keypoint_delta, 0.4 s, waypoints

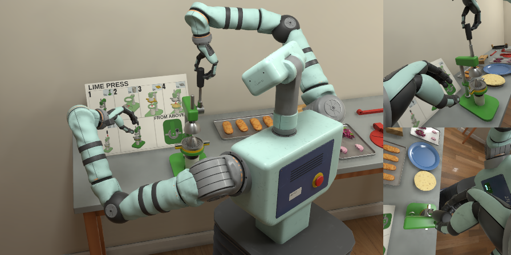R 37 682 1408, -41 89 21, 80 46 -39, 25, tips 12 21 104, 18 57 105, 3 59 105. L -190 804 1248, 62 77 16, -19 34 -92, 27, tips 12 -19 104, 18 -59 105, 4 -59 105. Base. Camera 1103, 0 54 84, 100 0 0

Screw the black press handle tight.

R458501470613506569550493552t503513497i499492498m500494499 L500500501499502495501499504t500500500i500500500m500500500 B500500500
